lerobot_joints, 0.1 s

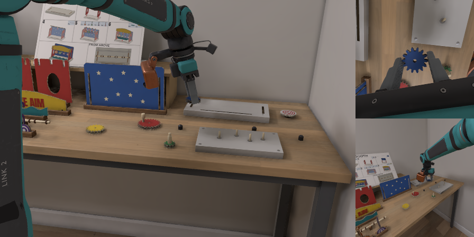R joints 10 2 104 -12 65 -126, 688 -153 903, 13 -21 -97, -87 -50 0, 45. Camera -252 -441 1210, 88 31 -36, 34 -94 2
{"j1.pos": 10.0, "j2.pos": 2.0, "j3.pos": 104.3, "j4.pos": -12.1, "j5.pos": 64.6, "j6.pos": -125.6, "grip.pos": 41}

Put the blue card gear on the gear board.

{"j1.pos": 15.6, "j2.pos": 3.8, "j3.pos": 101.7, "j4.pos": -12.6, "j5.pos": 65.6, "j6.pos": -125.7, "grip.pos": 34}
